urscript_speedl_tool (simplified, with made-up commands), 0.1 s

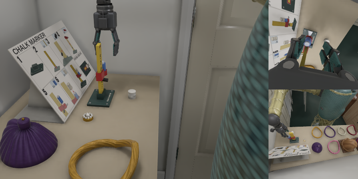R -106 326 947, 2 100 -9, 99 -2 -10, 58. Camera 518, 1 47 88, 100 -1 0

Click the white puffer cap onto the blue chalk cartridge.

speedl(in_tool([0.002, 0.129, 0.023, 0.02, 0.08, 0.00]), a=5)
rq_move(123)
